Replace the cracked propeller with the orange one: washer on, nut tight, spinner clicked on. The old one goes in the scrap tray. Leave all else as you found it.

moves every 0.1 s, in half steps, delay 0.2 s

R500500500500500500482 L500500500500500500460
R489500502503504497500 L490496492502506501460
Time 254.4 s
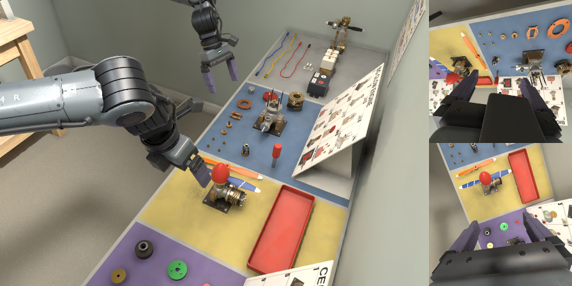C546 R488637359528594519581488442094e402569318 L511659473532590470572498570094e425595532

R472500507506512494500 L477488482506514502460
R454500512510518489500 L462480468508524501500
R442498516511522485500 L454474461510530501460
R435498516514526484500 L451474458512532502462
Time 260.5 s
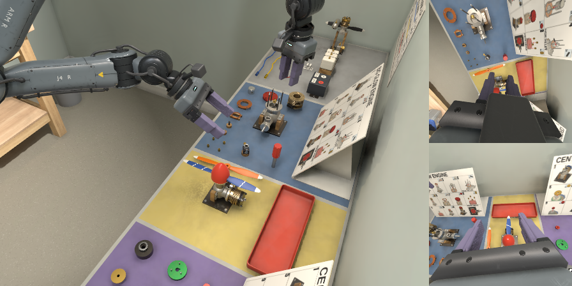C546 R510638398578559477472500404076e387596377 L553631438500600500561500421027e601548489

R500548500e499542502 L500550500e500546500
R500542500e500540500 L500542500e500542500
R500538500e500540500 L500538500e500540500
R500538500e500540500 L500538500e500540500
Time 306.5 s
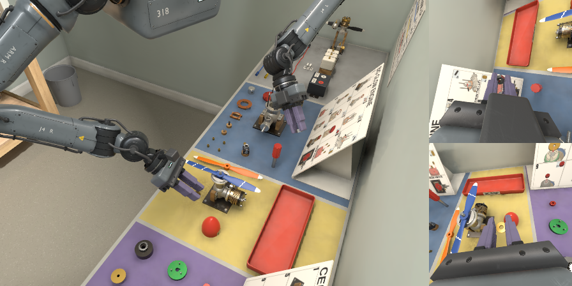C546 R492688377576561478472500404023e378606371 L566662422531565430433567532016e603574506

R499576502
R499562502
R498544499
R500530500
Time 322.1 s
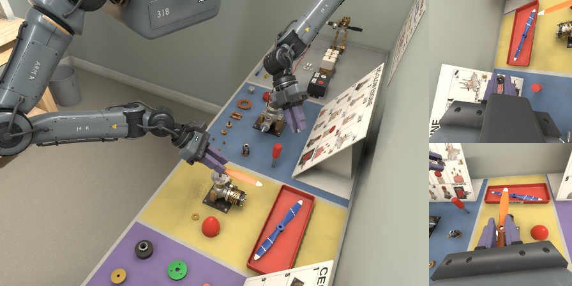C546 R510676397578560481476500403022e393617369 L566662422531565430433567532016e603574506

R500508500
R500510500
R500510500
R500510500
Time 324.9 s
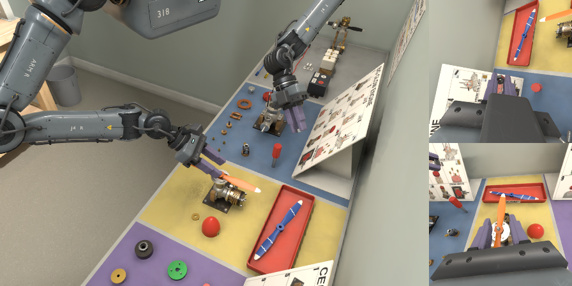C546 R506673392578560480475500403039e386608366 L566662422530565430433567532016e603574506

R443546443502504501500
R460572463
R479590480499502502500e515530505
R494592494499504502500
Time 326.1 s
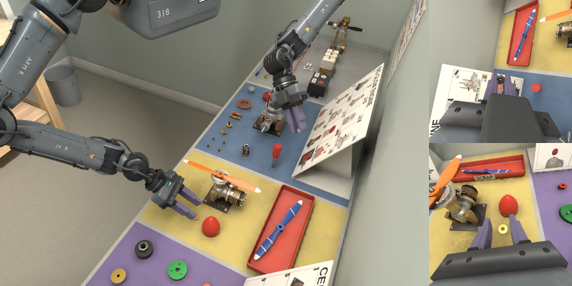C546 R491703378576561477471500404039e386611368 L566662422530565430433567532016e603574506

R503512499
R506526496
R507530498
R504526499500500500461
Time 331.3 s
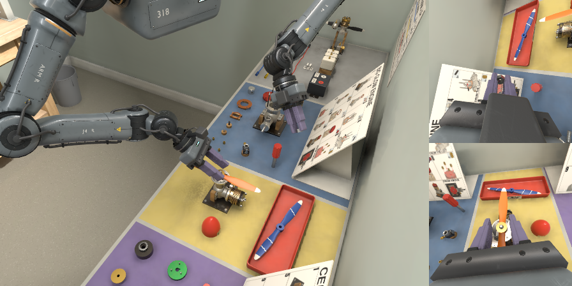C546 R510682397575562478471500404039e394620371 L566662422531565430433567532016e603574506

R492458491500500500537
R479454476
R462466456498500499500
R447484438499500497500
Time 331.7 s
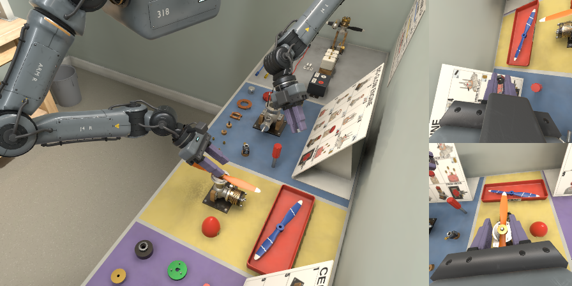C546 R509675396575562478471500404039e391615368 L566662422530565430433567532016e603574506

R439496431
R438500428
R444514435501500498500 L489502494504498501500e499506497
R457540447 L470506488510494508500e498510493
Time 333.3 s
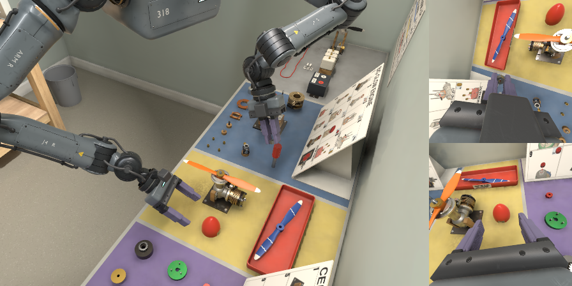C546 R489697372577559477471500404076e383606366 L542666412524586455416542535016e590591470

L425512472528486518500e442458409
L424510470527484520500e443462424
L422510469527484520500e439464431
R501500498 L424512470525486519500e436468438
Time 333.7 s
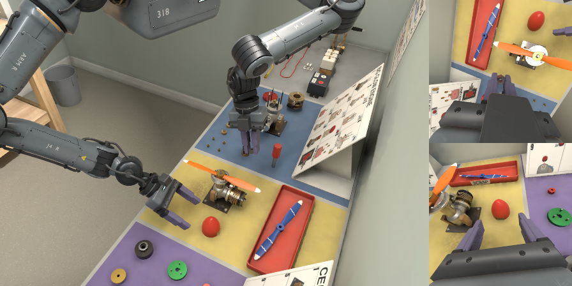C546 R489700372577559477471500404076e384607367 L526669405515596477408522531016e577582449

L431520472523486518500e443474451
L449534481518490515500e453486465
L470540488511494510500e467506480
L487536496e482516492
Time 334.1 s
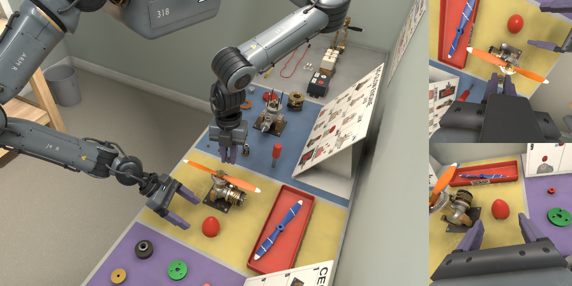C546 R489700372577559477471500404076e384607367 L510673398503600496403504523016e563577437

L496526499
L500516500500500500500
L502510501
L500508500
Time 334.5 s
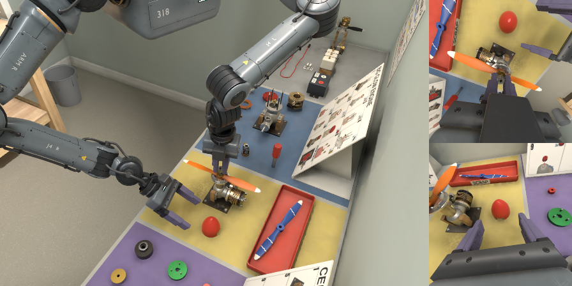C546 R489700372577559477471500404076e384607367 L507680397500600500402500521016e561579436

L500506500
hold
hold
L501504498500542500500
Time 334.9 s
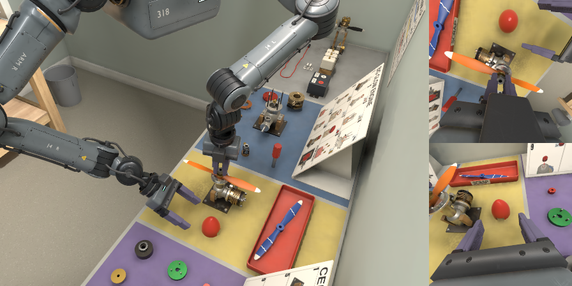C546 R489700372577559477471500404076e384607367 L508681398500600500402500521016e561580436

L501504498500586500500
L501504498500602500500e487466487
L501504498500602500500
L501504498500604500500e492478493
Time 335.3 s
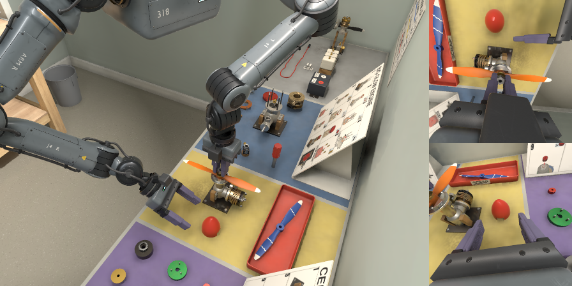C546 R489700372577559477471500404076e384607367 L508681398500600500425500566016e559575434

L500504500500604500500e495488496
L500504500500604500500e500500500
L500504500500604500500e500500500
L500504500500604500500e498500499
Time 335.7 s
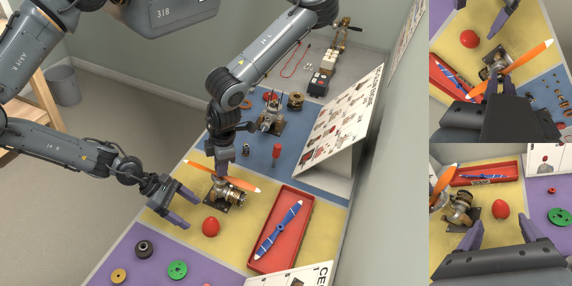C546 R489700372577559477471500404076e384607367 L508681398500600500493500600016e558572433

L500504500500602500500e498502499
L500504500500602500500e498500499
L500504500500604500500e500504500
L500504500500604500500e500500500
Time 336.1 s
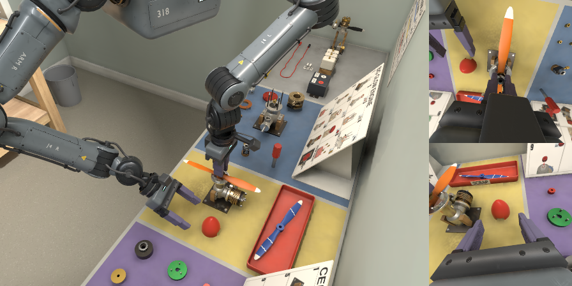C546 R489700372577559477471500404076e384607367 L508681398500600500565500576016e558572433

L500504500500604500500e500500500
L500504500500604500500e498504499
L500504500500604500500e503506503
L500504500500602500500e500508500
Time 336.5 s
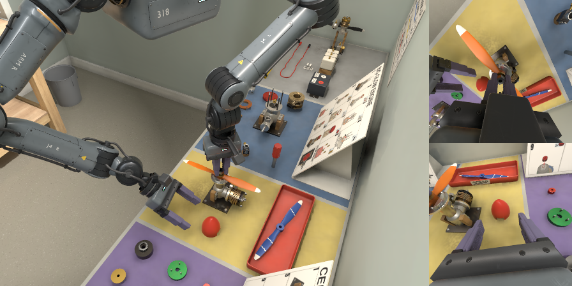C546 R489700372577559477471500404076e384607367 L508681398500600500600500508016e558572433

L500504500500602500500e500506500
L500504500500604500500e498500499
L500504500500604500500e498506499
L500504500500604500500e500502500
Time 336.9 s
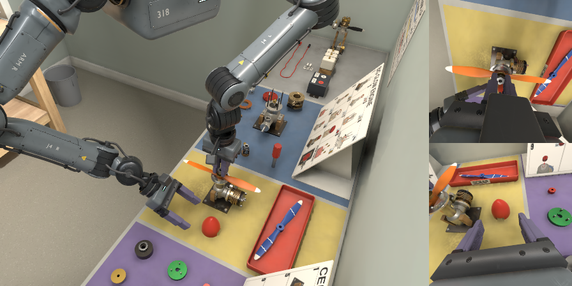C546 R489700372577559477471500404076e384607367 L507682398500600500577500436016e558572433

L500504500500604500500e500502500
L500504500500604500500e498506499
L500504500500604500500e498500499
L500504500500602500500
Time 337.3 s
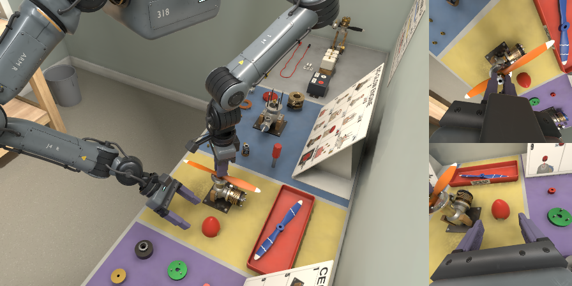C546 R489700372577559477471500404076e384607367 L507682398500600500509500400016e558572433

L501504498500596500500
L501504498500560500500
L501502498500522500500
hold
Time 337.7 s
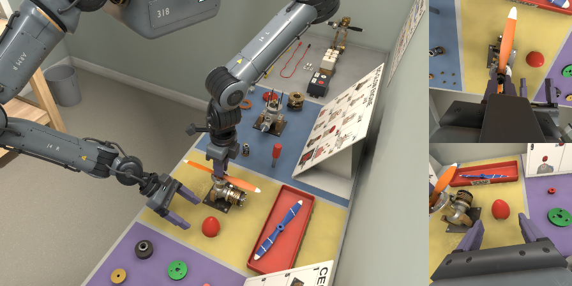C546 R489700372577559477471500404076e384607367 L507682398500600500448500414016e556568432

hold
L500500500
hold
hold
hold
L500500500500500500510
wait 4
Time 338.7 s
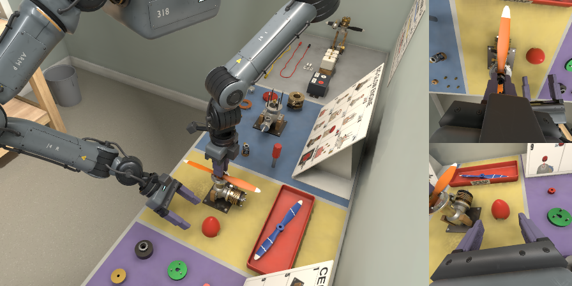C546 R489700372577559477471500404076e384607367 L507682398500600500447500415016e556568432

hold
L500500500500498500500
L501500498500464500500
L501500498500422500500
L500500500500400500500
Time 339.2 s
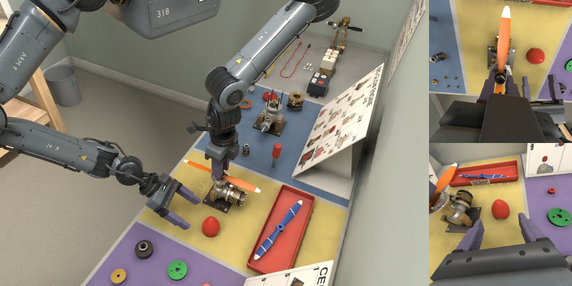C546 R489700372577559477471500404076e384607367 L507682398500600500450500413026e557569432

L500502500500394500500
L500502500500394500500
L500500500500396500500
L500500500500396500500
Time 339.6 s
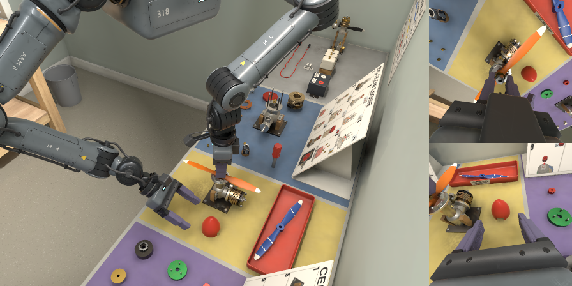C546 R489700372577559477471500404076e384607367 L507682397499600500523500403026e560577435

L500500500500394500500
L498500499500394500500e502522507
L500500500501394498500e497508501
L500500500501396498500e497496497
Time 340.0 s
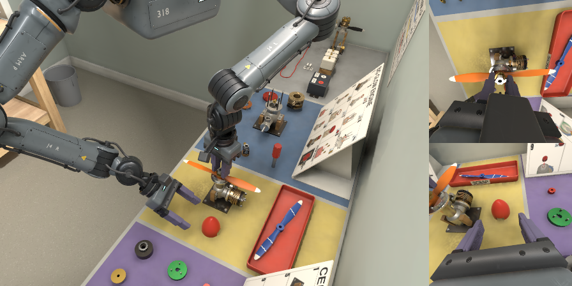C546 R489700372577559477471500404076e384607367 L507682397499600500586501449026e562583438

L500502500500396500500e500502500
L500500500500394500500e500500500
L500500500500394500500e500500500
L500500500498394499500e499496497
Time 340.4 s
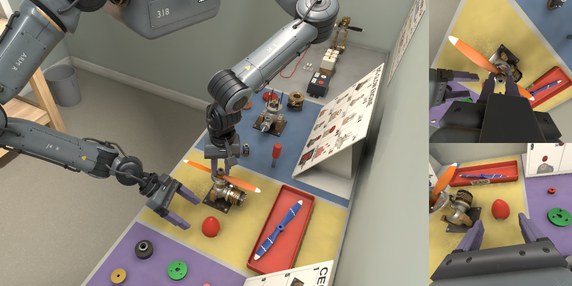C546 R489700372577559477471500404076e384607367 L508682397500600500596500527026e561584437

L499500502500394500500
L500500500500394500500e498502499
L500500500500394500500e497494497
L501498498500396500500e497496497
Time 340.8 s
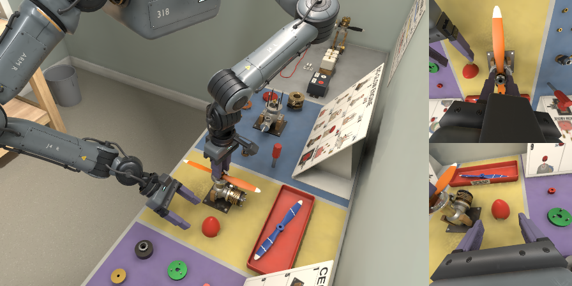C546 R489700372577559477471500404076e384607367 L507682398500600500547500588026e561584438

L499502502500396500500e499496497
L499502502500394500500e500502500
L500500500500394500500e500500500
L501498498500396500500e498502499
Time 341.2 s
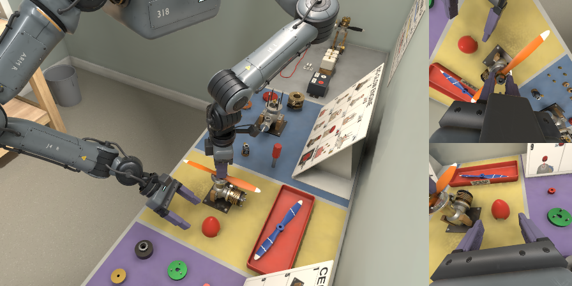C546 R489700372577559477471500404076e384607367 L507682398500600500469500595026e561584437

L500500500500396500500e500498500
L500500500500394500500e501504503
L500500500500398500500e500500500
L500500500500430500500
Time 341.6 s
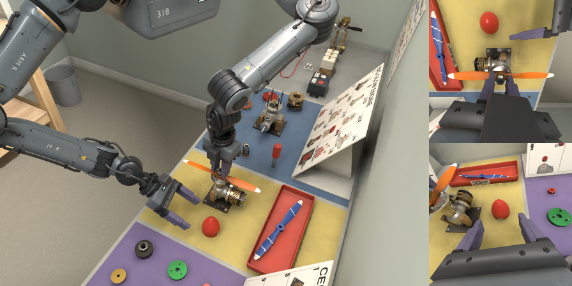C546 R489700372577559477471500404076e384607367 L507682397500600500410500544026e561584437

L500500500500472500500
hold
L500500500500500500474
hold
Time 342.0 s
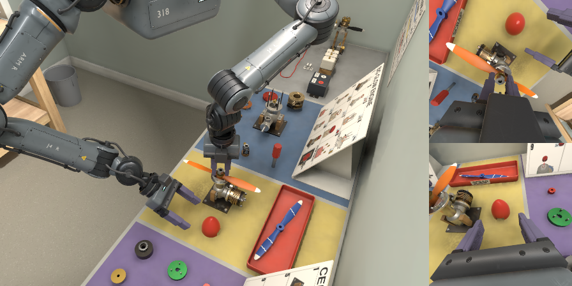C546 R489700372577559477471500404076e384607367 L507682397500600500400500504026e561584438

hold
hold
hold
hold
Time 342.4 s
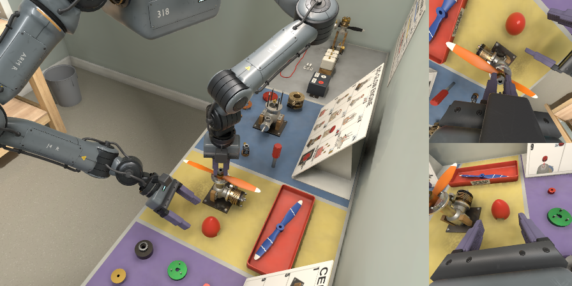C546 R489700372577559477471500404076e384607367 L508682397500600500400500504016e561584438

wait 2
L500500500500546500500e496478492
L500500500500590500500
L500500500500604500500
L500500500500604500500e488464485
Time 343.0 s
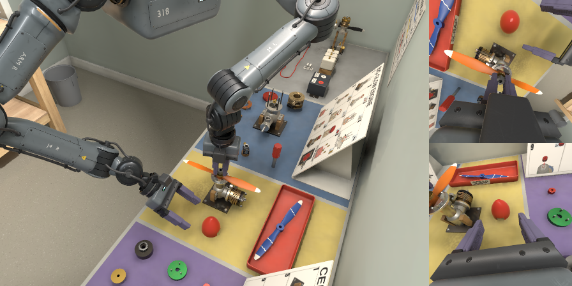C546 R489700372577559477471500404076e384607367 L507682397500600500407500537016e561580436

L500500500500606500500
L500500500500606500500
L500500500500606500500e492486493
L500500500500606500500e500498500
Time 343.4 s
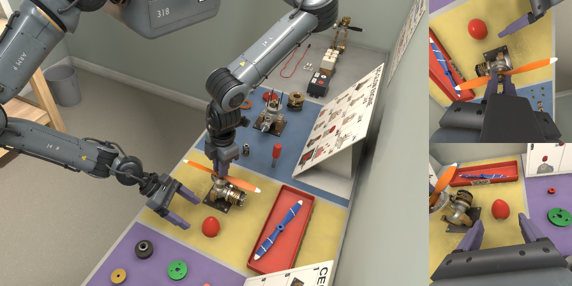C546 R489700372577559477471500404076e384607367 L507682398500600500462500592016e558573434

L501500498500604500500e500496500
L501500498500604500500e500500500
L501500498500606500500e500500500
L501500498500606500500e500502500
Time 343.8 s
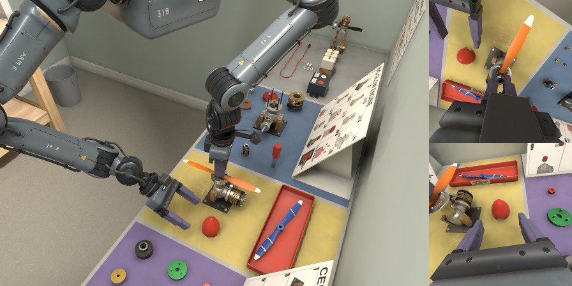C546 R489700372577559477471500404076e384607367 L507682398500600500540500592016e558572433

L501500498500606500500e500504500
L501500498500606500500e500500500
L501500498500606500500e500498500
L501500498500604500500e500500500
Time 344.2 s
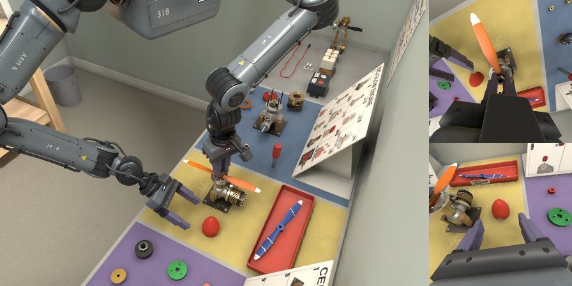C546 R489700372577559477471500404076e384607367 L507682398500600500594500534016e558572433

L501500498500604500500e495496496
L499500497500606500500e498500499
L499500497500606500500e498498499
L499500497500606500500e498498499
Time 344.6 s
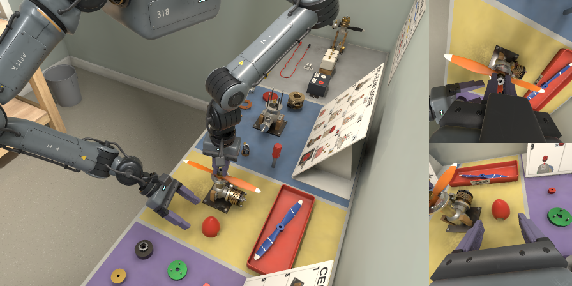C546 R489700372577559477471500404076e384607367 L508682398500600500590500456016e558572433

L499500497500606500500e503506503
L499500497500604500500e500502500
L499500497500606500500e500498500
L498500499500606500500e500500500
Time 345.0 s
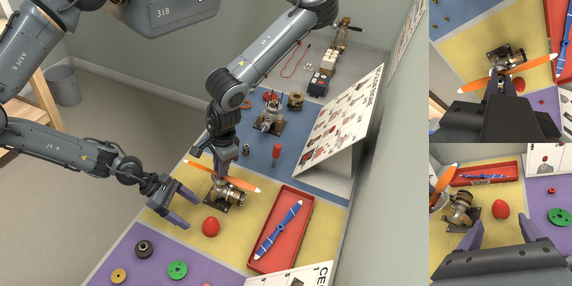C546 R489700372577559477471500404076e384607367 L508682398500600500531500405016e558572433

L498500499500606500500e498494499
L498500499500598500500
L498500499500560500500
L498500499500520500500
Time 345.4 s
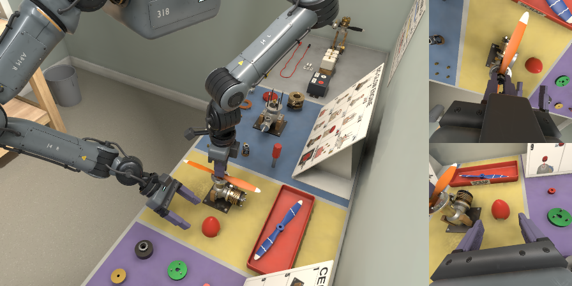C546 R489700372577559477471500404076e384607367 L508682398500600500454500411016e557570433

L498500499500504500500
hold
hold
L498500499500498500510
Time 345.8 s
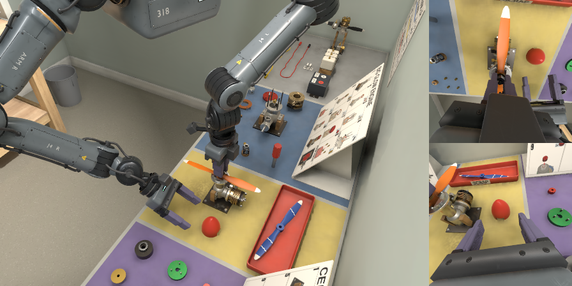C546 R489700372577559477471500404076e384607367 L508682398500600500446500416016e556569432

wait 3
L500500500500500500500
hold
L502500501500492500500
L500500500500458500500
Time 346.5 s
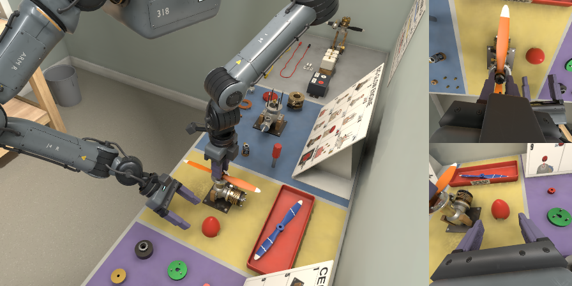C546 R489700372577559477471500404076e384607367 L507682397500600500446500416026e556569432

L500500500500420500500
L500500500500404500500
L500500500500400500500
L500500500500400500500
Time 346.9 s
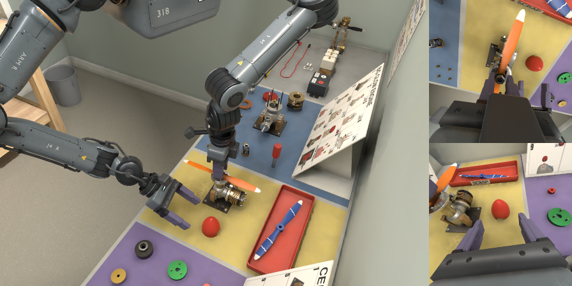C546 R489700372577559477471500404076e384607367 L507682397500600500485500401026e559574434

L502500501500400500500
L502500501500402500500
L500502500500400500500
L498502499500400500500e499512502
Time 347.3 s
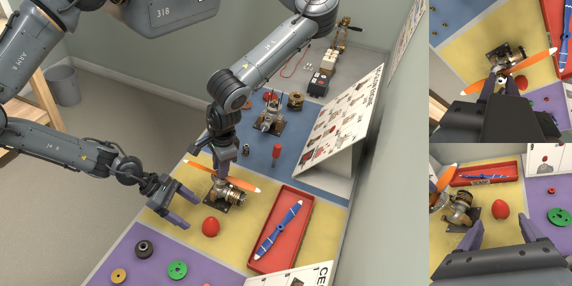C546 R489700372577559477471500404076e384607367 L508682398500600500557500418026e561582437

L500500500500402500500
L502498501499402497500e500498500
L500500500501400498500e497494497
L499500497500400500500e497494497
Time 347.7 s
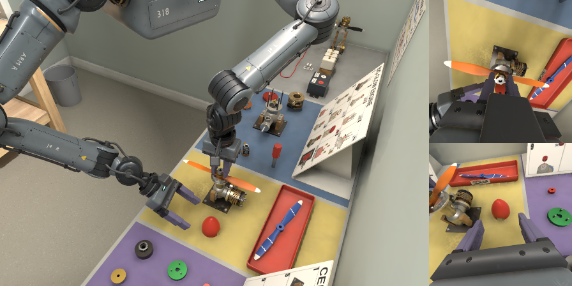C546 R489700372577559477471500404076e384607367 L508682397500600500598500480026e562584438

L500500500500400500500e500502500
L499500502500400500500e500500500
L499502502500400500500e503504503
L500500500500402500500e500500500
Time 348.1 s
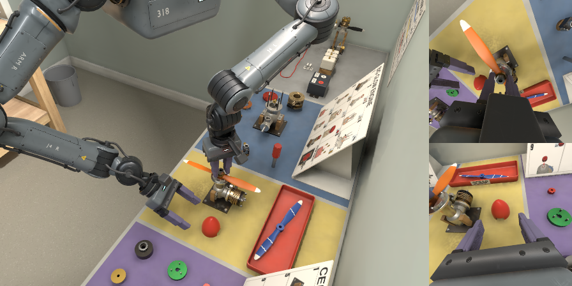C546 R489700372577559477471500404076e384607367 L507682397500600500585500553026e561584437

L500500500500400500500e499494497
L501498498500400500500e499496497
L500500500500400500500e500502500
L500500500500400500500e500502500
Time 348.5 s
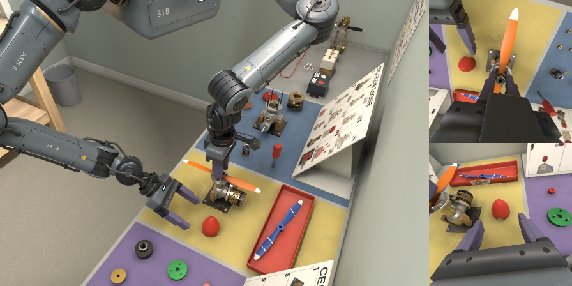C546 R489700372577559477471500404076e384607367 L507682397500600500525500597026e561583437

L500500500500408500500e498502499
L500500500500444500500
L500500500500480500500
hold
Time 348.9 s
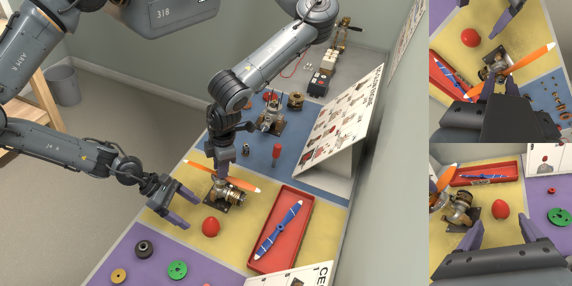C546 R489700372577559477471500404076e384607367 L507682397500600500457500590026e561584438

L500500500500500500474
hold
hold
hold
hold
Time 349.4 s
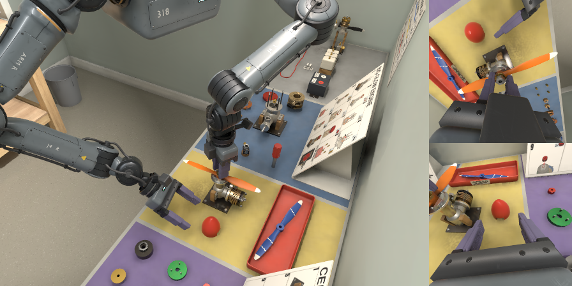C546 R489700372577559477471500404076e384607367 L507682397500600500453500588026e561584438

hold
L500500500500508500500
L500500500500542500500
L500500500500580500500e495472490
